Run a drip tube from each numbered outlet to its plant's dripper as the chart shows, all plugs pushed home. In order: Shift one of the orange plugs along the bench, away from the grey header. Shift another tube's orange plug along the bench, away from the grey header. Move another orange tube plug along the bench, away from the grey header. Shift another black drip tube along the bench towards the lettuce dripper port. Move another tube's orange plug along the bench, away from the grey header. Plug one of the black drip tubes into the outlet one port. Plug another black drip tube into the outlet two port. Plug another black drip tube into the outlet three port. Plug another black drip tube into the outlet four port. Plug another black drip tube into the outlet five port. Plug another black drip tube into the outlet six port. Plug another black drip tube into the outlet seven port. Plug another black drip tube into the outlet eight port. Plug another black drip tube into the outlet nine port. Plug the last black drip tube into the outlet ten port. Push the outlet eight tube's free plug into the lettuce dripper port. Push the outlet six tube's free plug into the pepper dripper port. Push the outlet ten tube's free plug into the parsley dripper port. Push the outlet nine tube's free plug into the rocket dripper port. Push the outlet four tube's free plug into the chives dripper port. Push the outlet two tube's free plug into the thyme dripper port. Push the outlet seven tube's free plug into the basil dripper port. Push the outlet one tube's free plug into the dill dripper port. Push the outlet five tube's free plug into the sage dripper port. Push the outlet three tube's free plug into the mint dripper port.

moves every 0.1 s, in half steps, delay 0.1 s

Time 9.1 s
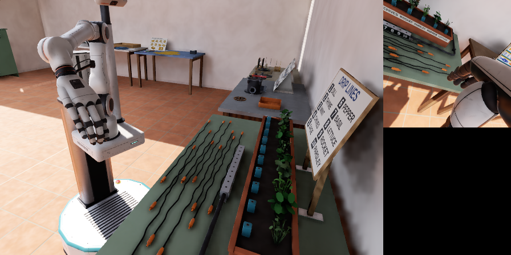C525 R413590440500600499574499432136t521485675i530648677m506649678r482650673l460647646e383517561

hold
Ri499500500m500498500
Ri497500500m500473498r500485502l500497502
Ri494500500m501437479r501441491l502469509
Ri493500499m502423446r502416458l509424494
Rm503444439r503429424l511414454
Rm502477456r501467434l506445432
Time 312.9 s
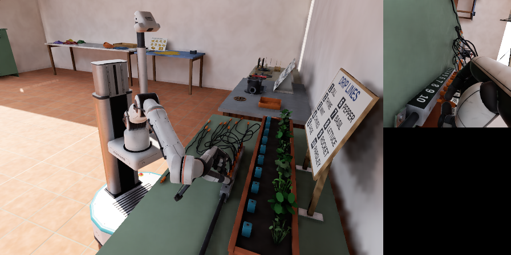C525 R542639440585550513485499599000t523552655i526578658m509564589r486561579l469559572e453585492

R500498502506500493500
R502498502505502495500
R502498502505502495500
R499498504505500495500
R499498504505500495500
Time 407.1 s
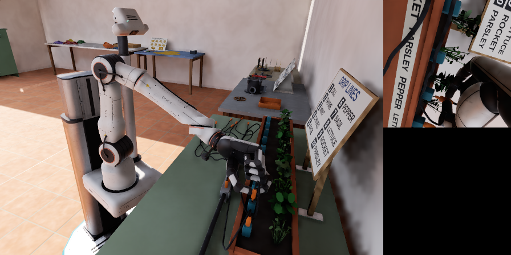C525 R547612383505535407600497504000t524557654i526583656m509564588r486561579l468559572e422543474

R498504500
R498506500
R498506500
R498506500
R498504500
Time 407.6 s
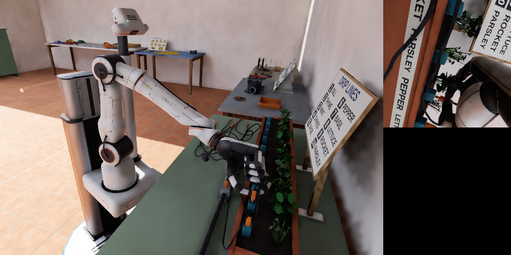C525 R547613383505536407600497504000t524557654i526583656m509564588r486561579l468559572e423543473

hold
R498502502
hold
Rt501505498i500495497m500500501
Rt502506497i501494496
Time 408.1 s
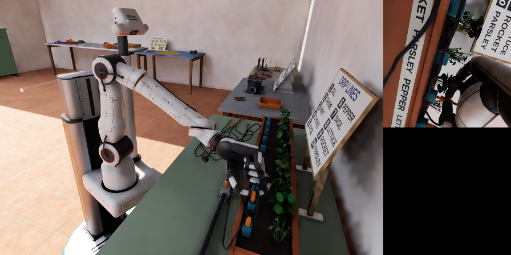C525 R547614384505535407600497504000t524557654i526583656m509564588r486561579l468559572e423543473

R498502498498504500500t502507497i501492496
R500504498498510500500t502506497i501494497
R500508500t502508496i502492496
R496512499500490500500t502509495i502491495
R494512499500476500500t502511495i502489495
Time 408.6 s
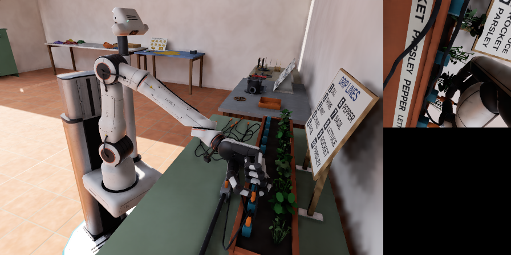C525 R546614383501535406600496499000t524557654i526583656m509564589r486561579l468559572e425544473

R490512498500472500500t503512494i502488494
R492512498502480500500t503513493i502487493
R496512499502502500500
R500512500502520500500
R502514500500530502500t504513493
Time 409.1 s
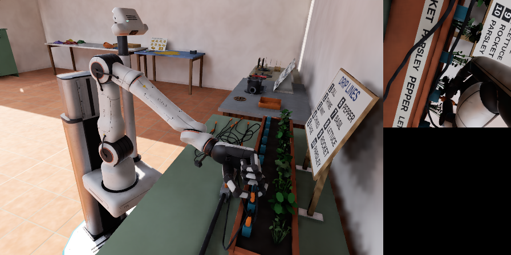C525 R546616383515535407599495514000t523557654i525583656m509564589r486561579l468559572e421543474

R502514498500526502500
R500514500500504502500
R496510501500484502500
R496504501
R498500500502500500500
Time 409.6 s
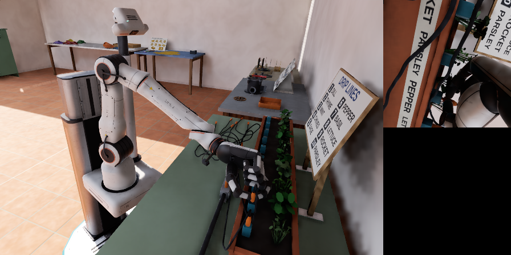C525 R546617383505535406600496504000t523557654i525583656m509564589r486561579l468559572e424544473

hold
R500500500500502502500
hold
R498500502
Rt503509495i502491495
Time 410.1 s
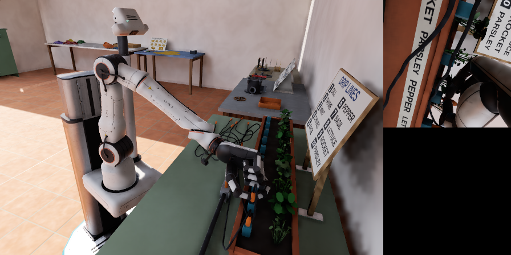C525 R546617383505535407600497504000t523557654i526583656m509564589r486561579l468559572e425544473

Rt501503499i501497499
Rt500499500i500501500
Rt500498500
Rt500497500i500502500
Rt500497500i500503500
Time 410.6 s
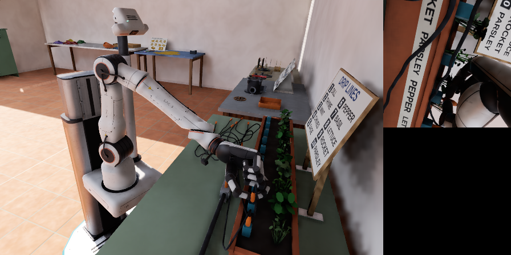C525 R546617384505535407600497504000t523556654i526584656m509564589r486561579l468559572e424544473

hold
Rt500495500i499501500m500498505r500499502l500499502
R498496498t501495500i500498500m500499508r500497509l501497507
R501490496502500500500m500499508r500498506l501498505
R501484496506500501500m500500509r500496506l502497505
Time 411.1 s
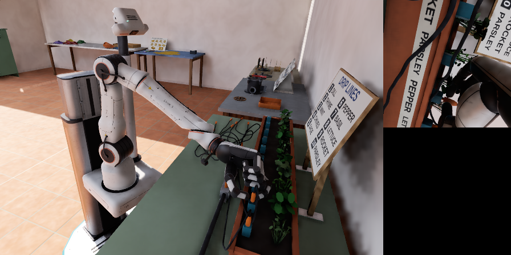C525 R546617383505535407600497504003t523551654i525587656m509563594r486560582l468558575e424544473

R501482496508500502500m500499507r500497505l501498504
R501482496508500502500m500498505l501498504
R503480496508500502500m499500503r500500503
R503480496507500504500r500501502l501500502
R501482496507500504500m500501502r500501502l501501502
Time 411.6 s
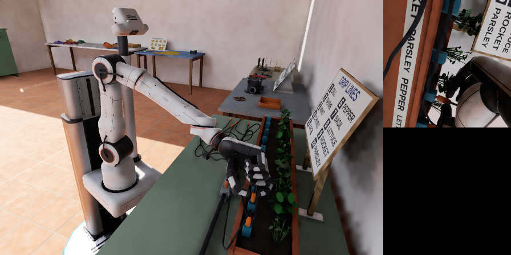C525 R547613382504541409600499503003t524549654i526585656m509561604r486556591l470554582e423543473

R501484496508500502500r500501502
Rm500500501l500501502
hold
hold
hold
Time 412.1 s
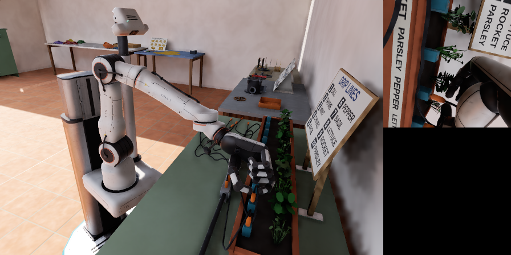C525 R548610382503545411600500504003t524549654i526585656m509562605r486557593l470555585e423543473

R498498500t500504501i500496501
hold
Rt500504500i500495500
Rt500504500i500494500
Ri501494500
Rt501503500i501494500
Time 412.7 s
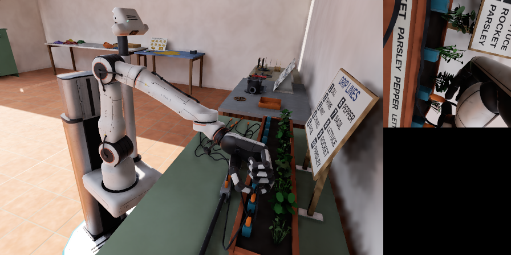C525 R548610382503545411600500503000t524553655i526580657m509562605r486557593l470555585e423543473

Rt500504500i500499499
Rt501505499
Rt501503498i501495497l500500499
Rt501505497i501491496m500500496r500501497l501501497
Rt501505496i502490495r500500496l501501496
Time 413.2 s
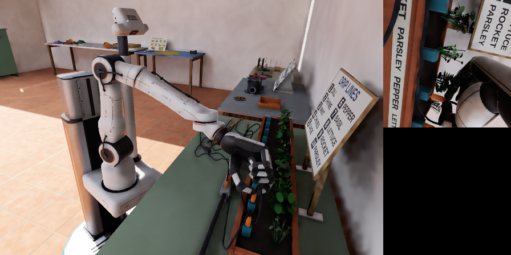C525 R548610382503545411600500503000t524556655i526579658m509562605r486557593l470555585e423543473

Rm500500495r500500496l501501496
Rt501506497i502492496m500500495r500500496l501501496
Rt501508497i501491496r500500496l501501497
Rt501509496i501490495m500500496r500501496l500501497
Rt501511495i502488494m500500496r500501496l500500497
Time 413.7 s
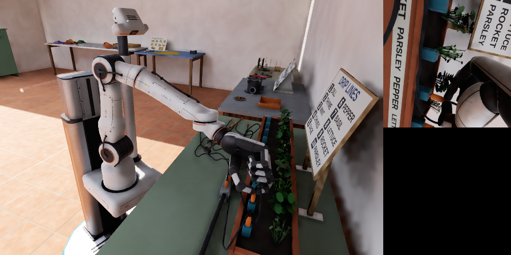C525 R548610382503545411600500503000t525555654i527576657m509562598r486558587l470557579e423543473

Rt502513493i503487492m500500496r500501496l500501497
R498502500500504500500t502514492i503485491m500500496r500501496l500501497
R498508502500512500500m500500496r499501497l500501497
R497512504500504500500t502514493m500501497r499501497
R495514503500484500500m500501497r499502498l500501498
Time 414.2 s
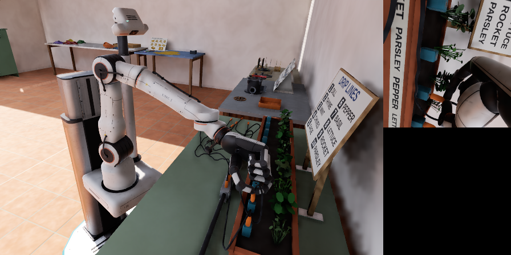C525 R548610382500545411600500499000t525556654i529575656m509562592r486559581l469559574e424543473

R494516501500472500500m500502498
R493516503500470500500r500502499
R494518501502488502500
R496518499502512502500
R502518498502528502500
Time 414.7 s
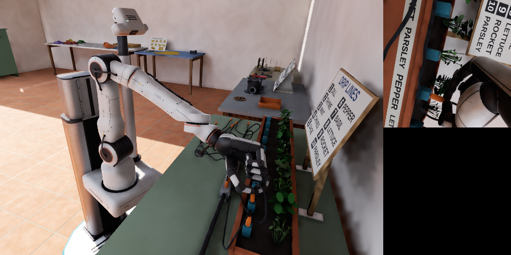C525 R548610382515544412599499516000t524556654i529575656m509564589r486561579l469560572e419543475

R503518496502532502500
R500518498500516502500
R495512503500490502500
R493510505500484502500
R493506503500496500500
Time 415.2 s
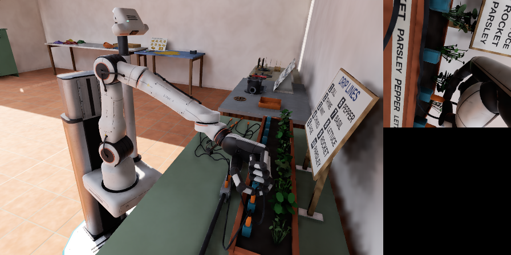C525 R548611382502545411600500502000t524556654i529575657m509564589r486561579l469560572e424543473

R495504503
R497504504500502502500
hold
hold
R496504501
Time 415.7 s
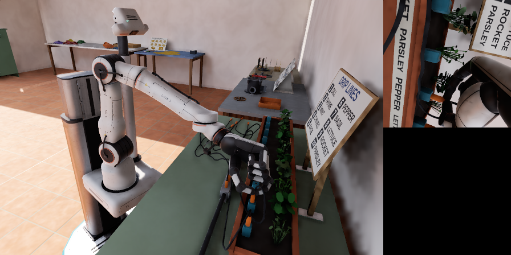C525 R548611382503545411600500503000t524557654i529575657m509564589r486561579l469560572e423543473

hold
Rt502508495i500491494m500499505r500499502l501498503
Rt501498499i499502498m500499508r500497509l502496505
Rt501492501i498509500m500498514r500499509l501498508
Rt501491501i498511501m500500509r500498506l500498506
Rt501492501i498510501m500500508r500500503
